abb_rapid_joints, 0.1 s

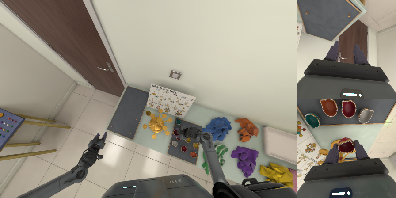R joints -27 12 11 96 -59 -51 -26, 229 -254 159, 8 29 -95, -96 26 0, 49. L joints -17 68 -63 110 38 -28 58, 273 361 240, 67 0 -74, 0 100 0, 47. Torso joints 771. Base. Head -6 69. Camera 216 -6 1078, 36 -4 -93, -10 -99 0
T_ROB_R: MoveAbsJ [-27.2,11.6,10.9,96.4,-58.9,-51.1,-25.6], vmax, fine, tool0;
T_ROB_R: g_MoveTo 49.3;
T_ROB_L: MoveAbsJ [-16.7,67.7,-62.8,110.2,37.9,-27.7,58.1], vmax, fine, tool0;
T_ROB_L: g_MoveTo 47.3;
Set_torso [771.3];
Set_base [0.0,0.0,0.0];
Set_head [-5.8,68.7];

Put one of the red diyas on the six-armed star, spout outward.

T_ROB_R: MoveAbsJ [-30.1,7.1,6.8,101.4,-49.6,-54.8,-23.5], vmax, fine, tool0;
T_ROB_R: g_MoveTo 39.3;
Set_base [-0.1,-0.1,0.0];
Set_head [-5.6,68.7];
